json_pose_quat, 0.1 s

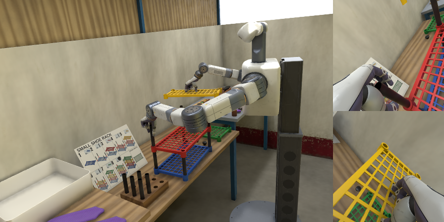R 550 -449 352, 0 0 -100, 100 1 0, 33, tips 15 11 124, 15 75 125, 6 45 63, -10 43 56, -22 42 51. L 647 169 280, 9 -10 -99, -69 71 -14, 37, tips 15 -18 124, 24 -70 125, 6 -71 125, -9 -40 64, -21 -40 58. Base. Camera 50 1474 848, 33 -89 -30, -94 -32 -10
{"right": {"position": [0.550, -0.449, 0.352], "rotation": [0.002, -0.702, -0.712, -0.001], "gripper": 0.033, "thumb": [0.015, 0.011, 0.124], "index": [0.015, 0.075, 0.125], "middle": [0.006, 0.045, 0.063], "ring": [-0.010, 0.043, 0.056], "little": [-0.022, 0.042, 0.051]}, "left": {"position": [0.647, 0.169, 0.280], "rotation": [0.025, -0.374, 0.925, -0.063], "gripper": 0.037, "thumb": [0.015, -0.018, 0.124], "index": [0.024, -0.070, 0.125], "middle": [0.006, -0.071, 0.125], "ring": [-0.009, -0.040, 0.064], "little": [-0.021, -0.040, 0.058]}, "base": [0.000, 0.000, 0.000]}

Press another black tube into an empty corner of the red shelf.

{"right": {"position": [0.550, -0.449, 0.353], "gripper": 0.018, "thumb": [0.016, 0.028, 0.122], "index": [0.017, 0.059, 0.123], "middle": [0.006, 0.045, 0.062], "ring": [-0.010, 0.044, 0.055], "little": [-0.021, 0.041, 0.051]}, "left": {"position": [0.646, 0.170, 0.335], "rotation": [0.008, -0.377, 0.926, -0.024], "gripper": 0.034, "thumb": [0.015, -0.022, 0.124], "index": [0.023, -0.071, 0.125], "middle": [0.006, -0.072, 0.125], "ring": [-0.009, -0.040, 0.065], "little": [-0.021, -0.040, 0.059]}}
